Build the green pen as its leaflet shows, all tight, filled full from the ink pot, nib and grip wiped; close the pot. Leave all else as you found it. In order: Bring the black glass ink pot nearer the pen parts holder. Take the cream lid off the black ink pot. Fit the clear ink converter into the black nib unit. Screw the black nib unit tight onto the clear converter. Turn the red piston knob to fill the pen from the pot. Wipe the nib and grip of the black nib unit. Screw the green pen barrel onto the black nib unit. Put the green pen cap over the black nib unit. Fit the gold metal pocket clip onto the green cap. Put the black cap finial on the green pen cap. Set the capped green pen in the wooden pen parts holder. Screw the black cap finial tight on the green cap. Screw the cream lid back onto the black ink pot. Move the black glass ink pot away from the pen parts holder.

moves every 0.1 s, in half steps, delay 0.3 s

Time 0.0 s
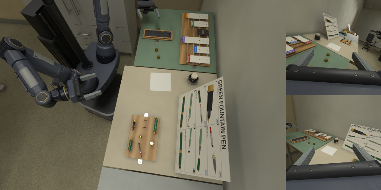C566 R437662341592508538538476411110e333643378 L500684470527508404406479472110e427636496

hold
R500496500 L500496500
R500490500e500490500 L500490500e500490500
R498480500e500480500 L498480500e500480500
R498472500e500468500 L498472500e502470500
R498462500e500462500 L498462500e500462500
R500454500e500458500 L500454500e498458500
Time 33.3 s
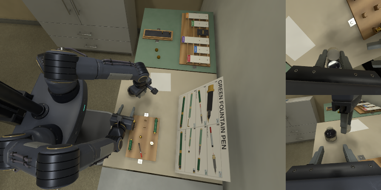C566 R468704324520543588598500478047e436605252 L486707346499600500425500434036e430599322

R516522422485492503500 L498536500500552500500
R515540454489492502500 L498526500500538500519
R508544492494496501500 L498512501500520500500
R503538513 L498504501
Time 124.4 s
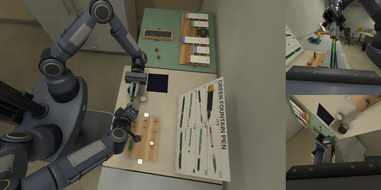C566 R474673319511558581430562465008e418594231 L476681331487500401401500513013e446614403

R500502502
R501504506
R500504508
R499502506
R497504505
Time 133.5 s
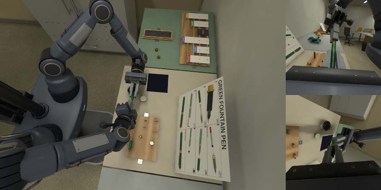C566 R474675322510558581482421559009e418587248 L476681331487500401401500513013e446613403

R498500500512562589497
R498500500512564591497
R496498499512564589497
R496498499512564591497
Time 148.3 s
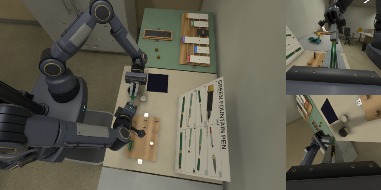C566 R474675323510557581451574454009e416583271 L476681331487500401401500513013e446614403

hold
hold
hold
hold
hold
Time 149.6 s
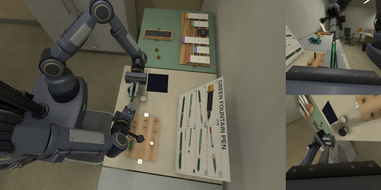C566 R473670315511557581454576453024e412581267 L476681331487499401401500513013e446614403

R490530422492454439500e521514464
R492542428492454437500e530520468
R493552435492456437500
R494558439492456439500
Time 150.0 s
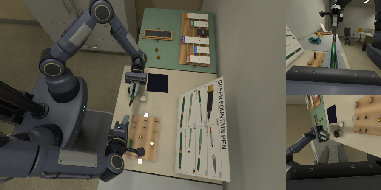C566 R471669297511557581496582443024e409579257 L476681331487499401401500513013e446614403

R493560441492456439500
R495562443492456437500
R494562445490456436500
R494566447490456436500
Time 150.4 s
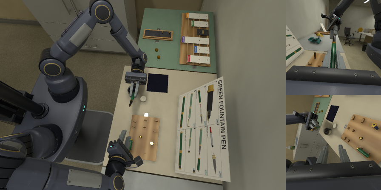C566 R470680284510557581550568446030e415584250 L476681331487500401401500513013e446614403

R495566452492456439500
R496570462491458440500
R498568481492462447500
R500558500495474462500
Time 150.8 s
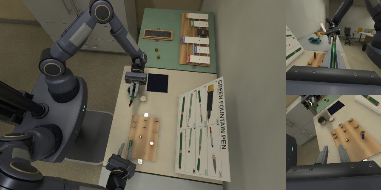C566 R469695271511557581591528469030e424596238 L476681331487500401401500513013e446614403

R500544516498488481500
R500528518e519520508
hold
hold
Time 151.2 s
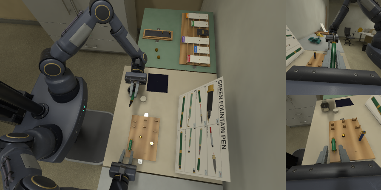C566 R470707269511557581599501487030e428603233 L476681331487500401401500513013e446614403

hold
hold
R500506510
R502512519
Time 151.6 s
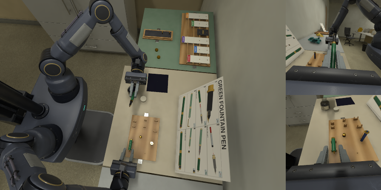C566 R470710271511557581599500487030e431606234 L476681331487499401401500513013e446614403

R503520530
R502522533
R501520531
R499512520
R500506510
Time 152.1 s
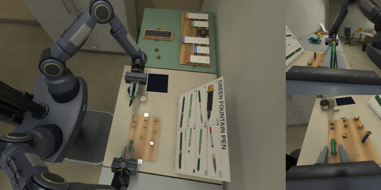C566 R470712275511557581599500487030e432607235 L476681331487500401401500513013e446614403

hold
hold
R499498498500500500479
hold
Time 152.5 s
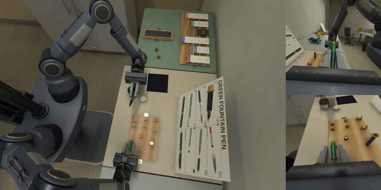C566 R471715280511557581599500487030e434610236 L476681331487499401401500513013e446614403

hold
hold
hold
hold
hold
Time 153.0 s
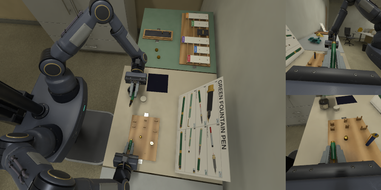C566 R471715280511557581599500487014e434610236 L476681331487499401401500513013e446614403

R498500500500500500495
R498500500500500500504
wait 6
R498476501
R497452503497500505500
R497430512490502518500 L496498499
R499420522485504529500
R499416531484506535500
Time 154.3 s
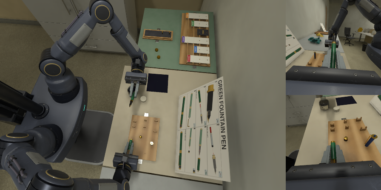C566 R471711280510558581599502487013e432606238 L476681331487499401401500513013e446614403

R501418533481506537500
R500416537479506538500
R500420537477508536500
R499418539477510536500e474470566
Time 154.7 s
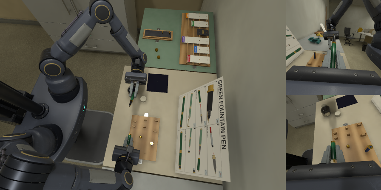C566 R471694285498568573596523481013e424592251 L475681331487499401401500513013e446614403

R499420539478510534500
R501422541476510533500
R501426541474510531500
R500434543475510527500
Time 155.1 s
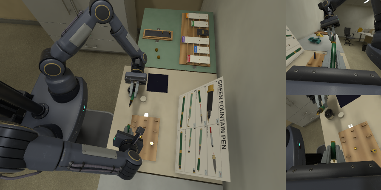C566 R471677293483577561585542470013e418585264 L475681331487499401401500513013e446614403

R500450543478510524500
R501478541486506515500
R502504533494502507500
R500510518
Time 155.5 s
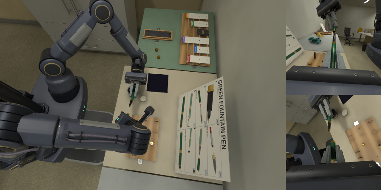C566 R472664301472582550575551457013e416584272 L475681331487499401401500513013e446614403

hold
hold
hold
R500500502
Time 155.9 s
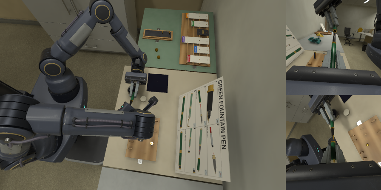C566 R472664307469583546571553453013e418586277 L476681331487499401401500513013e446614403

R499502504
R500506508
R499510512
R500512516
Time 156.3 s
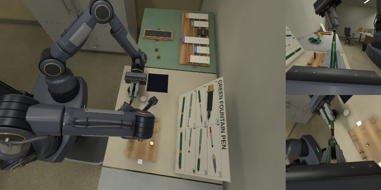C566 R473664308469583546571553453013e418586277 L475681331487499401401500513013e446614403

R500512516
R500510516
R499508514
R498504508
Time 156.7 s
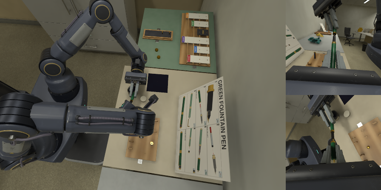C566 R473667311469583546571553453013e419587279 L475681331487499401401500513013e446614403

R498502501
R498500500
hold
R498500500
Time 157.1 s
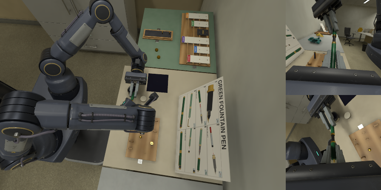C566 R473668313469583546571553453013e420588280 L475681331487499401401500513013e446614403

R499504506
R500510516
R501514521
R499514520
R498510516
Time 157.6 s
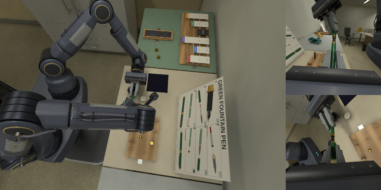C566 R474670315469583546571553453013e420589281 L475681331487499401401500513013e446614403

R499508512
R500508510
R499508512
hold
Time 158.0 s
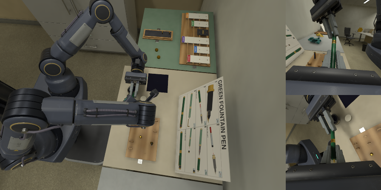C566 R474672319469583546571553453013e422590283 L476681331487500401401500513013e446614403

hold
R496500501
R497496497
R496494493
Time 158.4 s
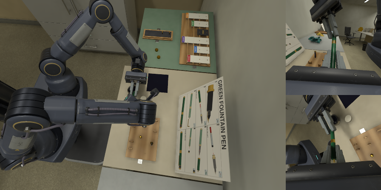C566 R474673320469583546571553453013e422591284 L476682332487500401401500513013e446614403

R496492489
R496494491
hold
hold
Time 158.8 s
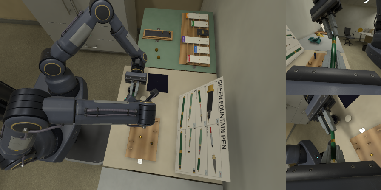C566 R474672319469583546571553453013e421590283 L475681331487499401401500513013e446614403

R498498500
R498500501502500500517
hold
R498498500
hold
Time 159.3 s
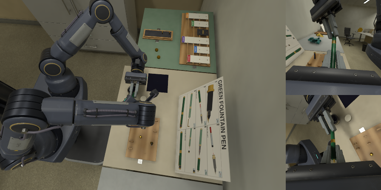C566 R474672318469583546571553453013e421590283 L475681331487499401401500513013e446614403

R499496496
R505480487
R514462475499498498497
R525462454497482485500
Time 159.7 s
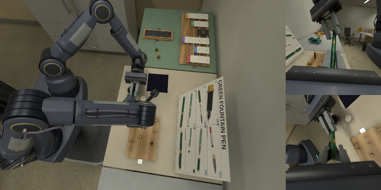C566 R474672319469583547571553454030e422590283 L475681331487499401401500513013e446614403

R535476436494466472500
R541504429492456465500e508506492
R541528429490452463500e513510497
R539544431488448464500
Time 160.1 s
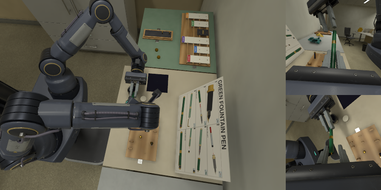C566 R478666312471585543578547460027e422589280 L475681331487499401401500513013e446614403

R537550431487446466500
R535554436484446470500
R536556434482444471500
R535558438481444475500
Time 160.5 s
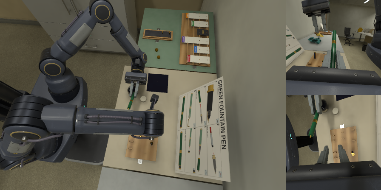C566 R488673296483595526598519493027e424591278 L475681331487499401401500513013e446614403

R532560442481444477500
R525562454482450481500
R517560469483460484500
R508552483490478491500
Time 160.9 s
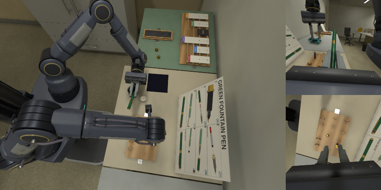C566 R496686283494599508595503532027e428595277 L475681331487499401401500513013e446614403

R499542494
R497524497
hold
hold
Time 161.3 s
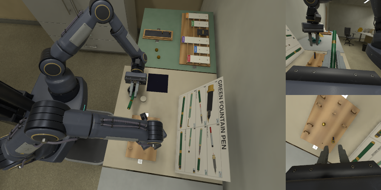C566 R499696279500600500587500549027e431598279 L475681331487499401401500513013e446614403

hold
hold
R499510498
R499522498
R499534498
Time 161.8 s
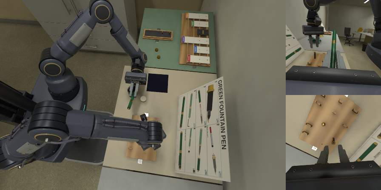C566 R499699279500600500587500549027e431599279 L475681331487499401401500513013e446614403

R496540499
R496536499
R498524500
R498512500
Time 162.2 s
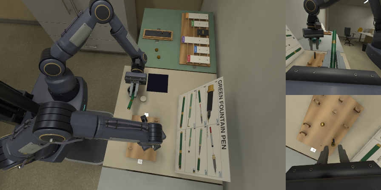C566 R499705279500600500587500549027e434602279 L475681331487499401401500513013e446614403

hold
hold
hold
hold
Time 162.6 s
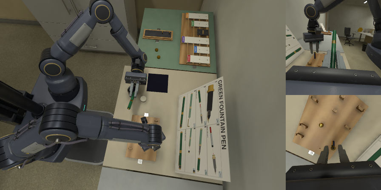C566 R499709279500600500587500549027e435604279 L475681331487499401401500513013e446614403

R499496498500498500484
hold
hold
hold
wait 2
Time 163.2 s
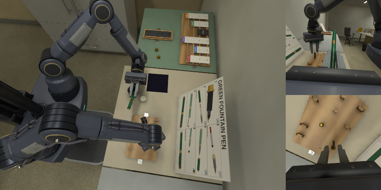C566 R499708279500600500587500550018e435604279 L475681331487499401401500513013e446614403

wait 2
R498474500
R496448499502502499500
R495422503511510498500
R490416506521522499500
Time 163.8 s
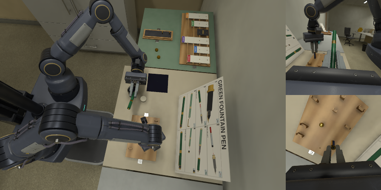C566 R499708279500600500587500550013e435604279 L475681331487499401401500513013e446614403

R484416515531532499500
R475424521539538501500
R463430526542538504500
R458434531543538508500
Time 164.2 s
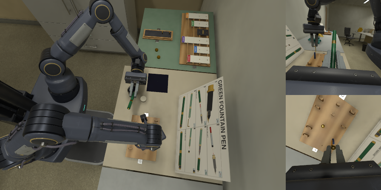C566 R498695280501600507590496543013e430596275 L475681331487499401401500513013e446614403

R453436534545538510500
R451440536544538512500
R448442537543536516500e453472464
R446444537545534519500e456476469
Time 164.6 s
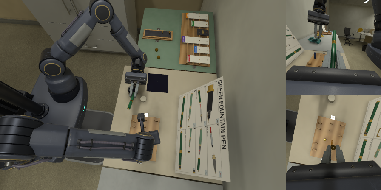C566 R491680285504594535598490514013e420586265 L475681331487499401401500513013e446614403

R445444541546532521500e456480467
R449452543544528523500
R458470548540524522500
R468490550535520518500
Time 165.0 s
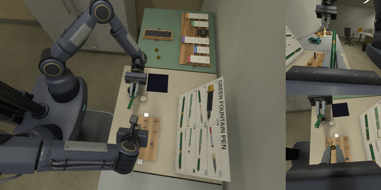C566 R480666294509576564598504482013e407579255 L475681331487499401401500513013e446614403

R484510543520510511500
R496522534
R500518518
R499506506500500500500
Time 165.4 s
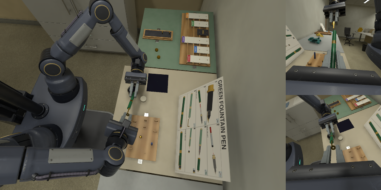C566 R472661303511559580593522471013e404578251 L475681331487499401401500513013e446614403

hold
hold
R498504501
R499508506
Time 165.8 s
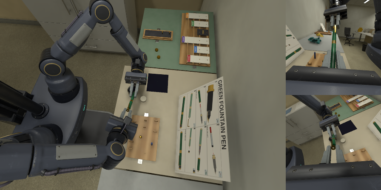C566 R472664308511557581592525470013e407579253 L476681331487499401401500513013e446614403

R498510508
R498508508
R499508506
R499506506
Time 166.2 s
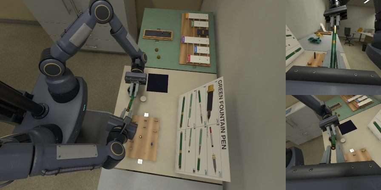C566 R472665309511557581592525470013e408580253 L475681331487499401401500513013e446614403

R499504504
R499502506
R499502506
R499502506
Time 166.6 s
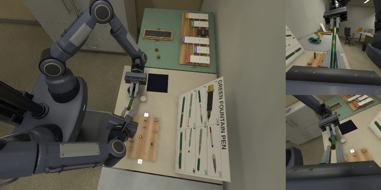C566 R473667310511557581592525470013e409580254 L475681331487499401401500513013e446614403

hold
hold
hold
R498498500500500500513
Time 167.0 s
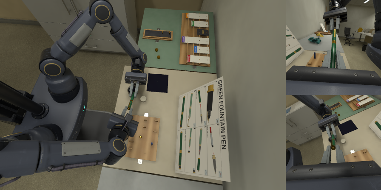C566 R473668311511557581592525470013e410580254 L475681331487499401401500513013e446614403

hold
hold
hold
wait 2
R497492487
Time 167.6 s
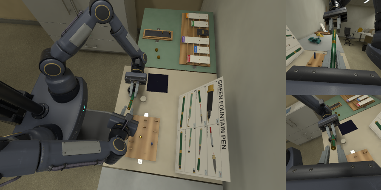C566 R473668312511557581592525470026e410580254 L475681331487499401401500513013e446614403

R493478470
R496482454490492491500
R502504447472478477500
R509528451460468468500
R515546462457462465500
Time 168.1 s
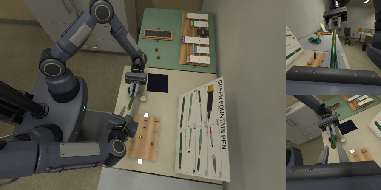C566 R472665308511558581592524470026e407579252 L475681331487499401401500513013e446614403

R517558469456458467500
R518562475457456472500
R518560477456454475500
R520560478456452477500
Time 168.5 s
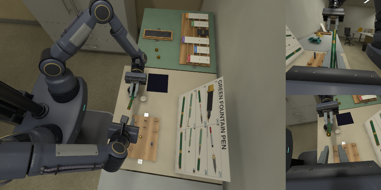C566 R474671299509574567599500487026e408579254 L475681331487500401401500513013e446614403

R517560479457450480500
R517562479459448484500
R515560479460448489500
R513560480459446492500e536534566
